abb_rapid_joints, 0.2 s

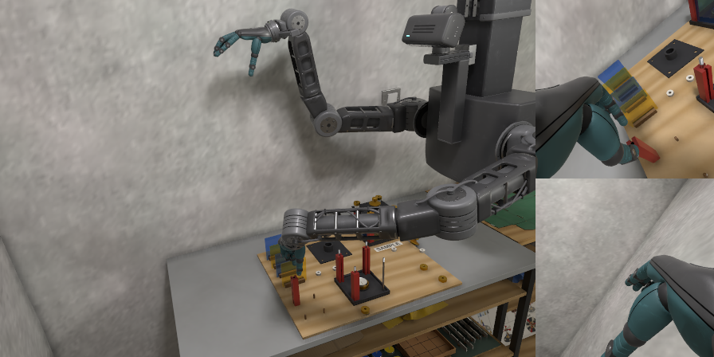R joints 89 13 -10 80 11 -94 8, 666 -286 709, 59 -6 -80, 80 -7 59, 96, tips 15 -12 123, 21 106 124, 4 106 125, -13 107 122. L joints 80 13 -90 50 119 -66 -69, 630 11 148, 0 1 -100, 11 99 1, 19, tips 15 -23 124, 15 -71 125, 6 -43 74, -10 -40 66. Torso joints 354. Base. Camera 936 878 830, -25 -88 -39, -94 32 -10
T_ROB_R: MoveAbsJ [88.7,13.4,-9.6,80.2,10.6,-94.1,7.8], vmax, fine, tool0;
T_ROB_R: g_MoveTo 96.0;
T_ROB_R: Set_thumb [14.9,-12.0,123.1];
T_ROB_R: Set_index [21.1,105.7,124.2];
T_ROB_R: Set_middle [3.9,106.3,125.3];
T_ROB_R: Set_ring [-12.5,106.7,121.6];
T_ROB_L: MoveAbsJ [80.5,13.5,-90.2,49.5,118.8,-66.0,-69.5], vmax, fine, tool0;
T_ROB_L: g_MoveTo 18.8;
T_ROB_L: Set_thumb [15.0,-23.3,124.4];
T_ROB_L: Set_index [14.9,-70.7,125.3];
T_ROB_L: Set_middle [6.3,-43.4,74.2];
T_ROB_L: Set_ring [-9.9,-40.2,65.7];
Set_torso [354.0];
Set_base [0.0,0.0,0.0];

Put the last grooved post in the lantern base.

T_ROB_R: MoveAbsJ [88.8,13.4,-9.6,80.1,10.6,-94.1,7.7], vmax, fine, tool0;
T_ROB_L: MoveAbsJ [81.1,14.5,-91.6,50.8,118.7,-62.1,-65.2], vmax, fine, tool0;
T_ROB_L: g_MoveTo 18.3;
T_ROB_L: Set_thumb [14.8,-23.4,124.4];
T_ROB_L: Set_index [15.0,-70.7,125.8];
T_ROB_L: Set_middle [6.2,-43.5,74.5];
T_ROB_L: Set_ring [-9.9,-40.2,65.8];
